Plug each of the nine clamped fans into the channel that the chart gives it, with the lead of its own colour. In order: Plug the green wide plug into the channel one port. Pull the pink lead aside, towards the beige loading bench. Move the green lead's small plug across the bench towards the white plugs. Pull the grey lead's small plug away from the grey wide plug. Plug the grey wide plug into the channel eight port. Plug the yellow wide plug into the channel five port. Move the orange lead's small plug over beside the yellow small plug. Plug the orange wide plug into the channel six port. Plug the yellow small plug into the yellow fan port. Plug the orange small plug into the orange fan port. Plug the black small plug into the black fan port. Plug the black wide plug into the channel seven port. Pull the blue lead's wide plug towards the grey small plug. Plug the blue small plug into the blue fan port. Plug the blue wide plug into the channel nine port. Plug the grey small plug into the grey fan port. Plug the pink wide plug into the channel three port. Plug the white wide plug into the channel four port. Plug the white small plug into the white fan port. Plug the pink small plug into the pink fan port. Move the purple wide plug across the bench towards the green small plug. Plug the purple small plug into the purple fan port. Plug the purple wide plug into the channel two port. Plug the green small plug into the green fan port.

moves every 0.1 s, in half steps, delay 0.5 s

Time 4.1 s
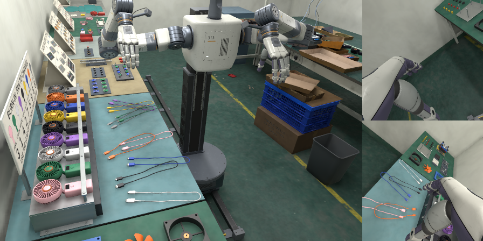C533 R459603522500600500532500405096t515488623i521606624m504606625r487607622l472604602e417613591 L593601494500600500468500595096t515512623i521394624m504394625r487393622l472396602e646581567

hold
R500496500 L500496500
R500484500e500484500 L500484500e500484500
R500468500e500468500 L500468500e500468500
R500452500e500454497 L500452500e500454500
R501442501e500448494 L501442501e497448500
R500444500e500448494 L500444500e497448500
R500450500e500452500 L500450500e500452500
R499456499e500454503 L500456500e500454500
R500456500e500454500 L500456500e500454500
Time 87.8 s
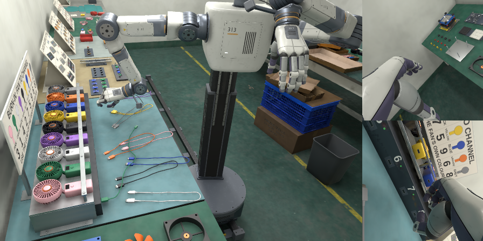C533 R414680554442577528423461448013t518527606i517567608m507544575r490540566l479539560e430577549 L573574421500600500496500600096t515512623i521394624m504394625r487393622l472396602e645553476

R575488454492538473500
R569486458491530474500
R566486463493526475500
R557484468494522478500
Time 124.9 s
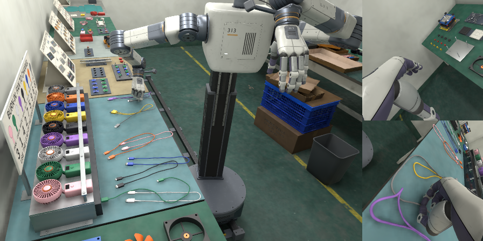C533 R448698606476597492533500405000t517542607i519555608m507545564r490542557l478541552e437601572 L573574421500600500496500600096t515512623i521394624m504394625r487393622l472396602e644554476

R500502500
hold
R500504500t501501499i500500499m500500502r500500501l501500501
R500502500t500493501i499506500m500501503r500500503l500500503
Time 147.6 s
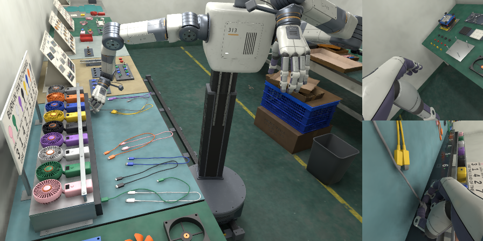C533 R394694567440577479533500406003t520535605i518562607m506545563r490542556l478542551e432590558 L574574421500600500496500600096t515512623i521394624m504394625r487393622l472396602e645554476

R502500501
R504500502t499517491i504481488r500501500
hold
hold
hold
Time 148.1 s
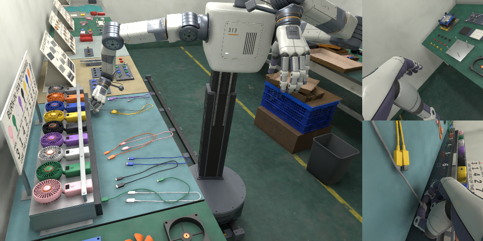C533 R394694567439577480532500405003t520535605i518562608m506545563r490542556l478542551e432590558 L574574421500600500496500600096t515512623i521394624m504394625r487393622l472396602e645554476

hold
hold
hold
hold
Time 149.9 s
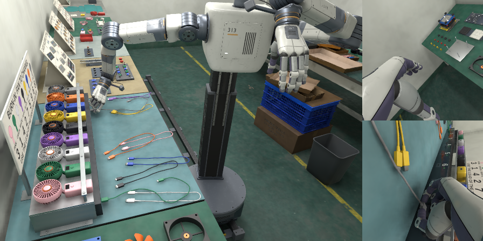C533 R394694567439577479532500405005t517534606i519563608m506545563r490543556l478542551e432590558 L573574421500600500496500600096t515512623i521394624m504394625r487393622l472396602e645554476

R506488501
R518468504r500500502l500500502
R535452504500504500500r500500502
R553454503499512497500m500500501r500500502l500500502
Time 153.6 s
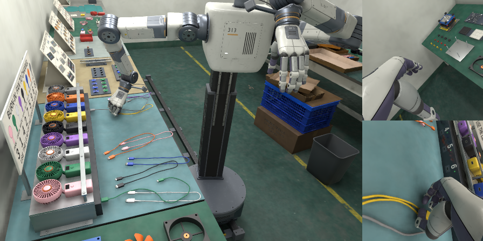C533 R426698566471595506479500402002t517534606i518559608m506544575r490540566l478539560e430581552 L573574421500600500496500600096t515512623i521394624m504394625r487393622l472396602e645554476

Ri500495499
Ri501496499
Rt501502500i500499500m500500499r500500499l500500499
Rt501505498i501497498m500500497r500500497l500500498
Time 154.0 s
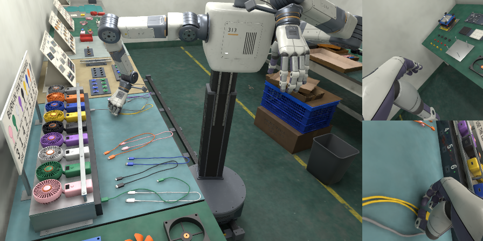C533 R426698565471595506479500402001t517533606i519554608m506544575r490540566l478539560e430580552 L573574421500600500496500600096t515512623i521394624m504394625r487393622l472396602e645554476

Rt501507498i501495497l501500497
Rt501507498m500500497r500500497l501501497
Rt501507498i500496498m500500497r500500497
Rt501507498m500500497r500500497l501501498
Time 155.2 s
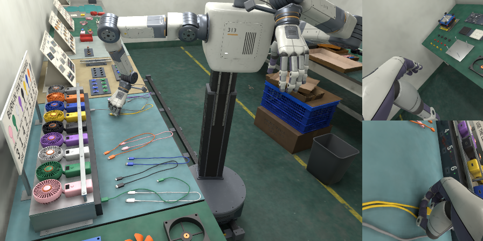C533 R426698563471596506480500402000t517537605i520547606m506544567r490540559l479540554e430580552 L573574421500600500496500600096t515512623i521394624m504394625r487393622l472396602e645554476

R511504481500464509500m500501499r499502499
R511508479500466509500t501504498i499499498m500501499r499501499l500501499
R512512483499474508500t501501500i498501500m500500501r500501500l500500501
R507508490m500499503r500500502l501499502
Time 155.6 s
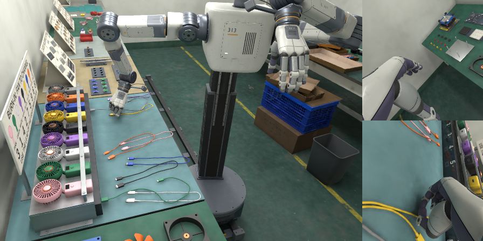C533 R428696559466594499500499400000t517538606i520548607m507544564r490541557l478541551e430578551 L573573421500600500496500600096t515512623i521394624m504394625r487393622l472396602e645554476

Rm500499504r500499503l501498503
Rt501501499r500499503
Rm500500502l500499502
R502496501m500500502r500500501
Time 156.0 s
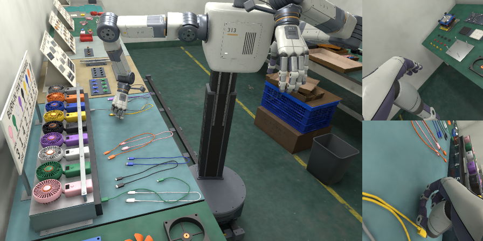C533 R430698555461592491523500403000t517539605i520549607m506545562r490543556l478542551e430578551 L573574421500600500496500600096t515512623i521394624m504394625r487393622l472396602e644554476

R508474508t500498500i500504500m500500502r500500502l501500502
R511450514499500502500t500492501i499512501m500501503l501499504
R503436528498506510500t500489502i498517501m500501504r500500502
R492438538496514518500t500490501m500500505r500500502l500499504
R480446546494518524500m500499504r500500502l500500502
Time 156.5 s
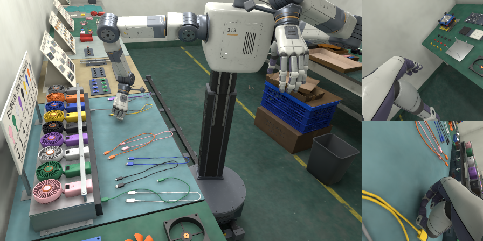C533 R430698554461591489527500404000t517538606i519550607m507544566r490542559l478540554e430579551 L573574421500600500496500600096t515512623i521394624m504394625r487393622l472396602e645554476

R475458543494516524500t500498499r500500502
R481476529497510516500r500500502
R490490513499506508500
Rr500499501
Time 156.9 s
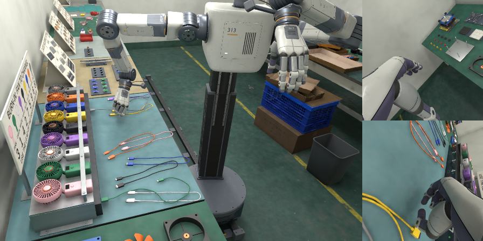C533 R431690556459590489526500403006t517531607i518562608m507545570r490541562l479539558e430574549 L573574421500600500496500600096t515512623i521394624m504394625r487393622l472396602e645554476

R500500500r500499501
hold
hold
R492522499499498502500t500502500i500499500
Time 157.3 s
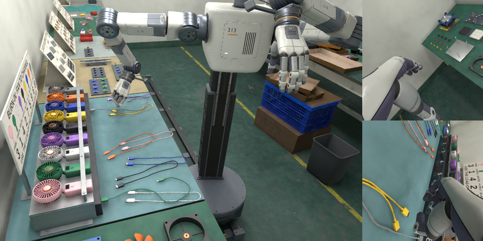C533 R427682564446583491516500401014t517526606i518568608m507544574r490541564l479539560e430574549 L573574421500600500496500600096t515512623i521394624m504394625r487393622l472396602e645554476

R484542497498494504500i500497499l500500499
R476562496500494504500t500503500i500497500l501500500
R476564496500494504500i500498499
R480558496i500499500
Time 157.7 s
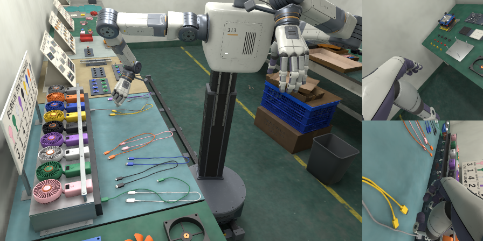C533 R427681564445583492515500401014t517526606i517568608m507544574r490540566l479539560e430574550 L573574421500600500496500600096t515512623i521394624m504394625r487393622l472396602e645554476

R488544497i500498499
R494524498t500499500i500500501
R498510499t500501500i500498500
Rt501500500i500500501
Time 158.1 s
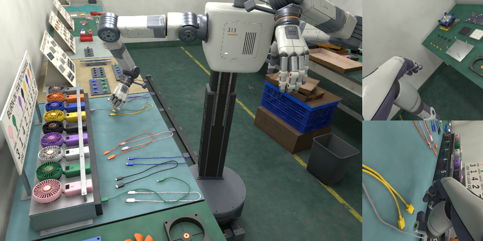C533 R423689564443582490518500402011t517529606i518565608m507544574r490540566l479539559e430579552 L573574421500600500496500600096t515512623i521394624m504394625r487393622l472396602e645554476

hold
Ri500501500
Rt500505500i501495500
hold
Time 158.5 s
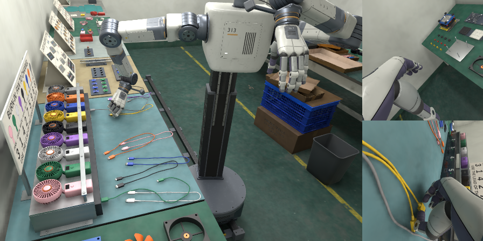C533 R421697563443581489519500402010t517529606i518565608m507544574r490540566l479539559e431586555 L573574421500600500496500600096t515512623i521394624m504394625r487393622l472396602e645554476

Ri500495500
Rt500499500i500499499
Rt501502498i501496497m500500499r500500499l500500499
Rt501506496i502492495m500500497r500500497l500500497
Rt501509495i502490495
Rm500500497r500500497l501500497
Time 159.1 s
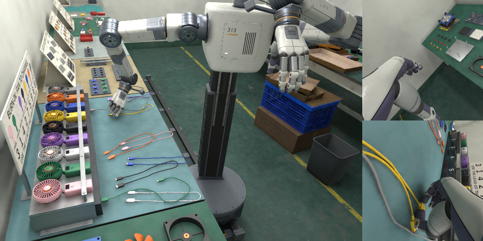C533 R421697563443581489519500402004t517533606i518561608m507544574r490540566l479539559e431586555 L573574421500600500496500600096t515512623i521394624m504394625r487393622l472396602e645554476

R502500495t501510495i502489495m500500497r500500497
R505500485t500507497i500492497m500500497l500500498
R506500476t500504498i499495498m500500497r500500497l500500498
R505500474m500500497l500500498
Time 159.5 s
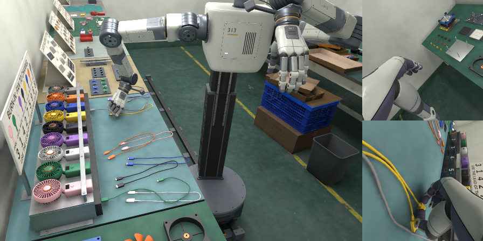C533 R421697563442581489519500402004t518533606i519560607m507544573r490540565l479539558e431586555 L573574421500600500496500600096t515512623i521394624m504394625r487393622l472396602e645554476

R502500479i501495497m500500497r500501497l500501498
Rm500500497l500501498
hold
Rm500501498r499501499l500501499
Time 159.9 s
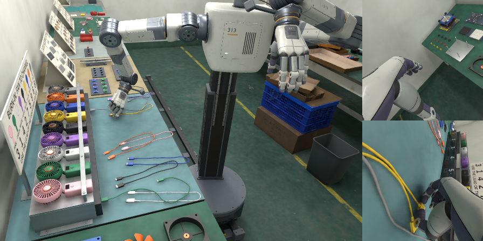C533 R422697562443581489519500402003t518533606i520559608m507544569r490540561l479539555e431585555 L573574421500600500496500600096t515512623i521394624m504394625r487393622l472396602e644554476

hold
Rt501503498i501496498r500501499
Rt500501499i500499499r501500500
Rt500499500i500501500m500499501l500499500
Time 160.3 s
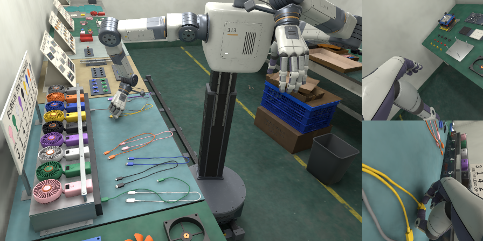C533 R422697558442581489519500402003t518533606i518560608m507544565r491541558l479540552e431584554 L573574421500600500496500600096t515512623i521394624m504394625r487393622l472396602e645554476

Rt500496501i500503500r500499501
Rt500496500i500504500
Rm500500501l500500501
Rm500499505r500499504l500500503
Rm500500506l501499503
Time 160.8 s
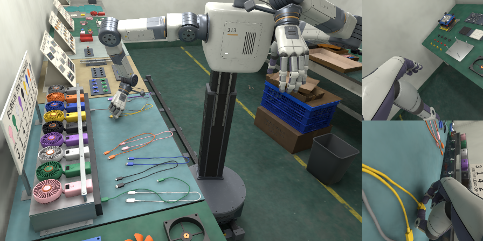C533 R422697558442581489519500402004t518533606i518560608m507545563r491542557l478541551e431584554 L573574421500600500496500600096t515512623i521394624m504394625r487393622l472396602e645554476

Rm500500506r500499504l501499505
R502504501m500500505
R504508500m500500504r500500502l500500503
R504510500r500500502l500500502
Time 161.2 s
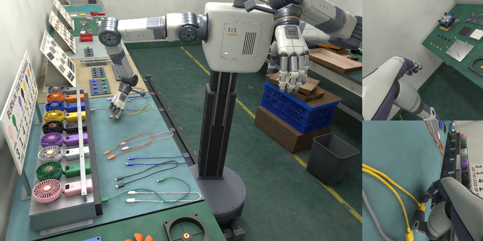C533 R422697558442581489519500402010t518529606i518564608m507544564r491541558l478540552e431584554 L573574421500600500496500600096t515512623i521394624m504394625r487393622l472396602e645554476

R500508500l500500502
R502508501r499500502
Ri500501501
Rt500500501r500501501
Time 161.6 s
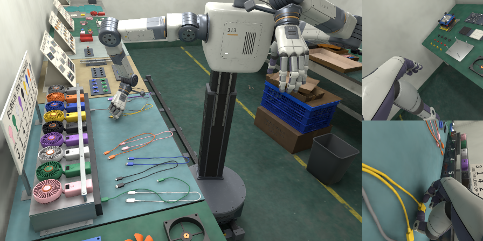C533 R423697558443581489519500402009t518529606i518564608m507543572r491539563l479539557e431584554 L573574421500600500496500600096t515512623i521394624m504394625r487393622l472396602e645554476

hold
Ri499501501
Rt500505501i500496501
hold
Ri501495500
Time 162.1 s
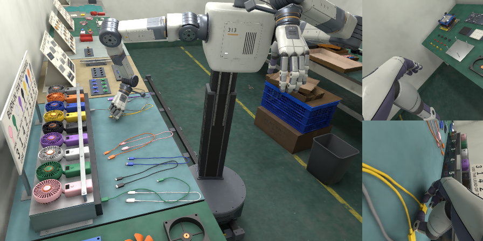C533 R423698558442581489519500402009t517529606i518564607m507543574r490540565l479539560e431585554 L573574421500600500496500600096t515512623i521394624m504394625r487393622l472396602e645554476

Ri501495500
Rt501500499i500497499
Rt502506496i502492496m500500498r500500498l500500498
Rt502512493i502487493m500500497r500500497l501500497
Rt502513493i503486493m500500497
R502502505i503485493m500500497r500500497l501501497
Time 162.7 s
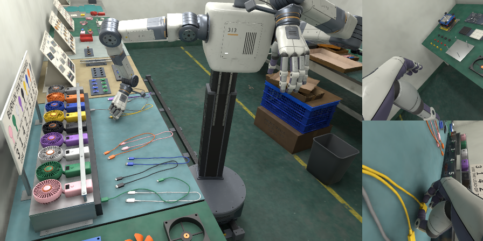C533 R423698558442581489519500402005t517533607i518562608m507543574r490540566l479539560e431585554 L573574420500600500496500600096t515512623i521394624m504394625r487393622l472396602e645554476

R500492504m500500497r500500497
R502478505t501513494m500500497l500500498
R499462502m500500497r500500497l500500498
R500462500t500509496i500489494m500500497l500500498
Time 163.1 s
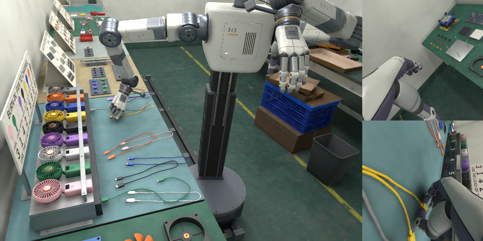C533 R423698558442581488519499402003t518534605i518562607m507544571r490540563l479539557e431585554 L573574420500600500496500600096t515512623i521394624m504394625r487393622l472396602e645554476

R500476500t500504497i499493496m500500497r499501497l500501498
Rm500500497l500501498
Rm500501498
R498502499t500505498r500501499l500501499
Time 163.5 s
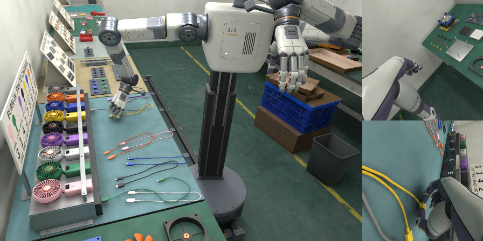C533 R423695558443581489519500402002t518534606i520561608m507544568r491540560l479540555e431584554 L573574421500600500496500600096t515512623i521394624m504394625r487393622l472396602e644554476

hold
hold
Rm500501499r500502499
R501500498
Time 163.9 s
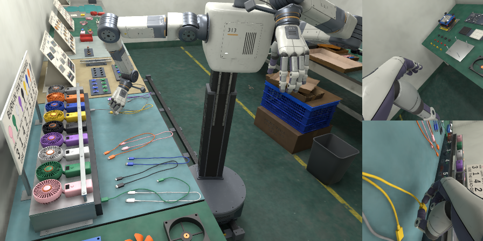C533 R423691558442581489519500402003t518533606i518560608m507544564r490541557l479541552e430580552 L573574421500600500496500600096t515512623i521394624m504394625r487393622l472396602e644554476

hold
hold
hold
R508476491t500507497i501492495
R517452477i502492495
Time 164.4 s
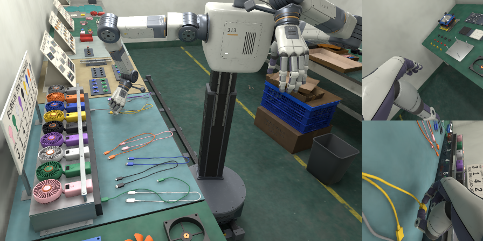C533 R423691558442581489519500402004t518533606i518560608m507545563r490543556l478542551e430580552 L573574421500600500496500600096t515512623i521394624m504394625r487393622l472396602e645554476

R527428457500498500500t500509497i502490495
R533426438500496500500t500510496
R536438417500492500500t501509497e509420474
R534456401501490498500t501510495i502488493
R531474394501488498500t501510496i502489494
R526488391501488498500t500508496i502490494
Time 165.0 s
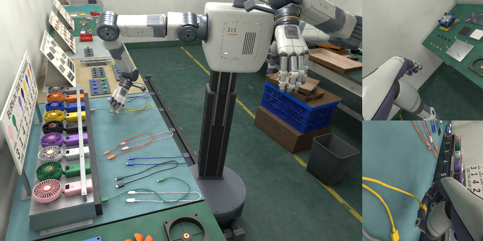C533 R425686556442581489519500402004t518533606i518560608m507545562r490543556l478542551e430572548 L573573421500600500496500600096t515512623i521394624m504394625r487393622l472396602e644554476

R515510391501490498500
R501530393501492498500t500509496i502489494
R483550403501494498500t501512495i503487493
R470564415t501514493i503486491
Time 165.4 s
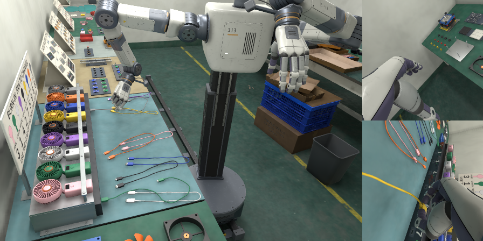C533 R431675542443581487523501403004t518534606i518560608m507545562r490543556l478542551e432561545 L573574421500600500496500600096t515512623i521394624m504394625r487393622l472396602e644554476

R455572428498498499500t502515492i503484490
R448568440498498499500t502517491i501483488
R450552459t502519490i502481487
R458536475t503519489
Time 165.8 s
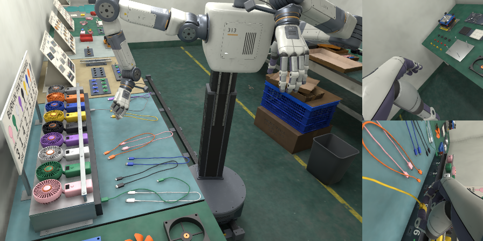C533 R434676521444582484529501404004t517533606i518560608m507545562r490543556l478542551e433556544 L573574421500600500496500600096t515512623i521394624m504394625r487393622l472396602e644554476

R476518490
R490506498t502517490i503482488
Rt502513493i502486491l500501499
Rt501508496i501490494m500500499
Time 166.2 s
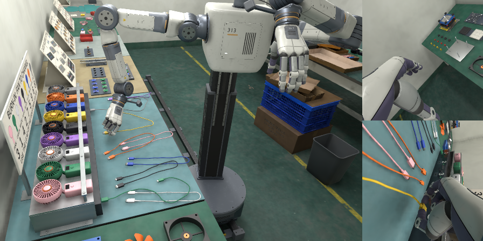C533 R427689506445582483531501405004t517534606i518560608m507545562r490543556l478542551e431568546 L573574421500600500496500600096t515512623i521394624m504394625r487393622l472396602e644554476

R500500500
R496500498498502499500m499500500
R492498499496504500500m500500501l500499500
R490498498494504499500
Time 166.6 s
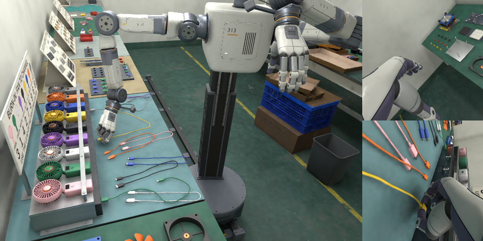C533 R421694503446582483532501405004t517534606i519560608m507545562r490543556l478542551e430573547 L573574421500600500496500600096t515512623i521394624m504394625r487393622l472396602e644554476

R492500499
R493500497
R493500497
R493500497
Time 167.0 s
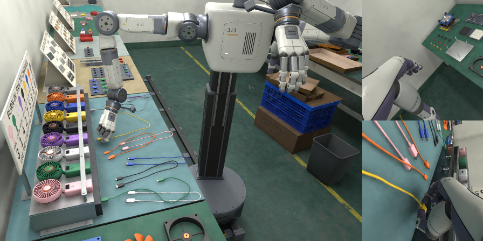C533 R421694503446582482531500405004t518533606i518560608m506545561r490543555l478543550e430573547 L573574421500600500496500600096t515512623i521394624m504394625r487393622l472396602e644554476

R492500499
R492500499
R488500497t500510496i502490494
Rt500512495i503488493
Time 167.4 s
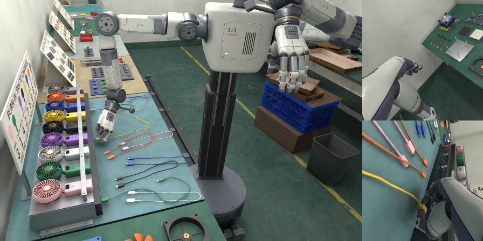C533 R419694503446582481530498405004t518533606i518560608m507546562r490543555l478542550e430573547 L573574421500600500496500600096t515512623i521394624m504394625r487393622l472396602e644554476

Rt500514494i503486492
Rt500516492i502485490
Rt500518491i501483489
R493500497t501519490i501482488
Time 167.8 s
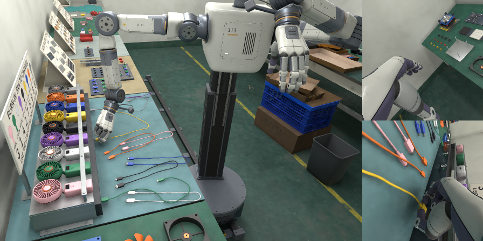C533 R418694502446582481530498405004t518533606i518560608m507546562r490543555l478542550e430573547 L573574421500600500496500600096t515512623i521394624m504394625r487393622l472396602e645554476

hold
R487500499t501520489
R483502499499498502500
R480500500499492502500
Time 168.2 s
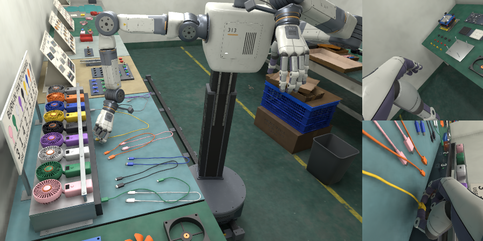C533 R418694502446582481530498404004t518533606i521559607m507546562r490543555l478542550e430573547 L573573421500600500496500600096t515512623i521394624m504394625r487393622l472396602e644554476

R480500502499488502500
R478500499499496502500
R480502496500508500500
R482502490500518500500
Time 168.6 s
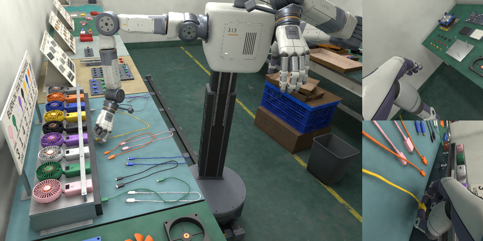C533 R418694502446582481530498405004t518533607i519560607m507546562r490543555l478542550e430573547 L573574421500600500496500600096t515512623i521394624m504394625r487393622l472396602e645554476

R485502489500518500500
R483502493499508502500
R484502497499492502500
R482502501499482502500
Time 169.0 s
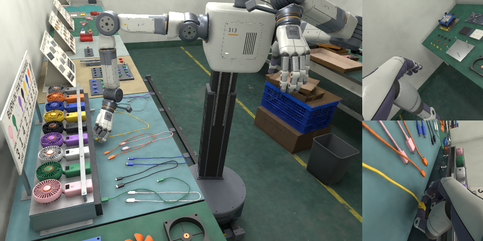C533 R417693502446582478534498406004t519533606i519560607m507546562r490543555l478542550e430573547 L574574421500600500496500600096t515512623i521394624m504394625r487393622l472396602e645554476

R480502502500482500500
R481500498500494500500
R483500495500508500500
R484502493
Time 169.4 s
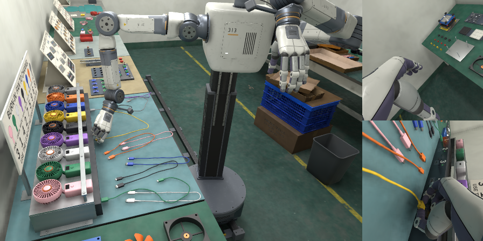C533 R416694502445582484525498403004t519533607i519560607m507546562r490543555l478542550e430574548 L574573421500600500496500600096t515512623i521394624m504394625r487393622l472396602e644554476

R484502493500506500500
hold
R485502495500502500500
hold
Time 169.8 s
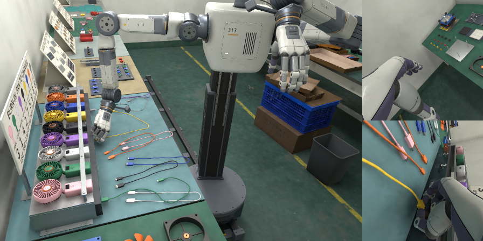C533 R415694502447582478534498406004t519533607i519560607m507546562r490543555l478542550e430573547 L574574421500600500496500600096t515512623i521394624m504394625r487393622l472396602e645554476

hold
hold
R493502497
R502500501
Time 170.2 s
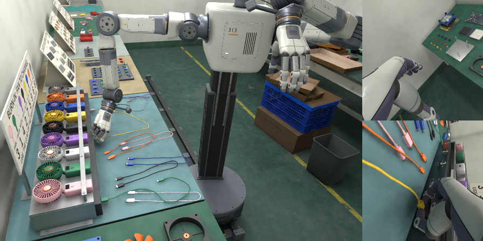C533 R415693502445581481531498405004t519533607i519560607m507546562r490543555l478542550e430573547 L574573421500600500496500600096t515512623i521394624m504394625r487393622l472396602e644554476

R505500502
R510500502
R512500503t501515491i502484490
R512498503t501511495i502488493m500500499r500500499l501501500
R507500503t501508496i501490494
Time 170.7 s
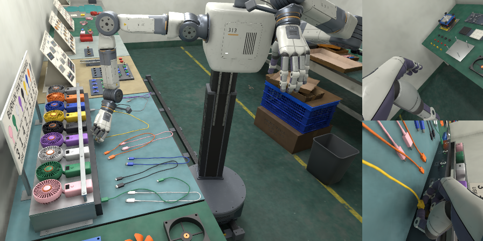C533 R415693502445581481530498405004t519533607i519560607m507546562r490543555l478542550e430573547 L574573421500600500496500600096t515512623i521394624m504394625r487393622l472396602e644554476

hold
Rm500500501r499500500
R500500500
hold
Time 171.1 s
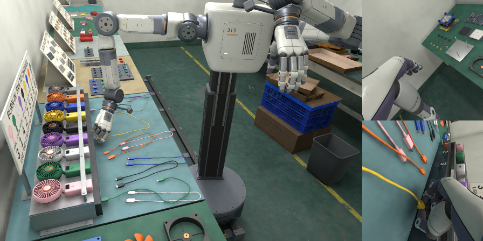C533 R417694502445581481530498405004t517534607i520560608m507546562r490543555l478542550e430573547 L573574421500600500496500600096t515512623i521394624m504394625r487393622l472396602e644554476

hold
hold
hold
R500498500
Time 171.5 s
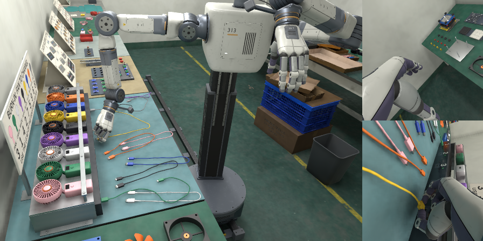C533 R418694503445581481530498405004t517533607i520560608m507545562r490543555l478543550e430573547 L573574421500600500496500600096t515512623i521394624m504394625r487393622l472396602e644554476

hold
hold
hold
hold
R522494514
